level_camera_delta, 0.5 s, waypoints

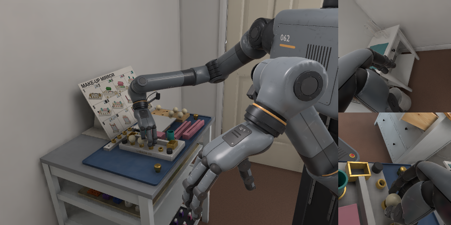R -97 500 905, -1 100 2, 32 2 -95, 20, tips 16 30 123, 25 67 124, 6 66 124, -14 43 56. L 80 303 354, 0 100 0, 96 0 28, 96, tips 17 13 122, 29 -106 123, 6 -107 125, -18 -107 121. Camera 1346, -2 38 92, 100 4 0

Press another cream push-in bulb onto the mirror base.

R501508500500500500485t506537482i498480493m500480491r500500500 L499500500500500500500
